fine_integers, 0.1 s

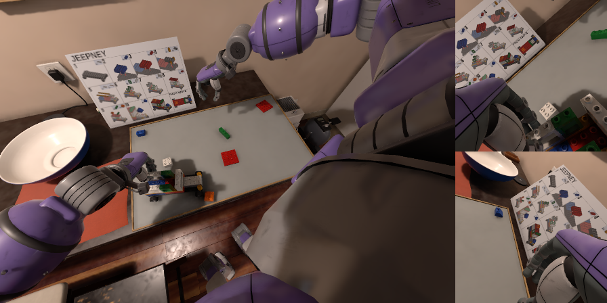R 515 -298 177, 0 0 -100, 86 50 0, 28, tips 15 25 124, 24 68 125, 6 68 125, -10 40 66. L 424 31 107, 0 0 -100, -83 56 0, 11, tips 15 -33 124, 23 -59 125, 7 -60 125, -10 -43 55. Base. Head -41 61. Camera 119 -43 585, 37 -32 -87, -66 -75 0
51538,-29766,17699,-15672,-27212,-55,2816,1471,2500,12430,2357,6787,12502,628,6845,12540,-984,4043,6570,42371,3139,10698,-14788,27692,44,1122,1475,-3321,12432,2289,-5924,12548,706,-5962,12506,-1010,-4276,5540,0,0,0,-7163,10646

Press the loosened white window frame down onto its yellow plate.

51547,-29764,17700,-15673,-27211,-54,2805,1493,2472,12429,2404,6741,12502,715,6866,12538,-984,4021,6557,42349,3177,10633,-14789,27694,63,1439,1475,-3159,12443,2293,-6151,12558,782,-6186,12515,-1013,-4279,5532,9,0,0,-7161,10645
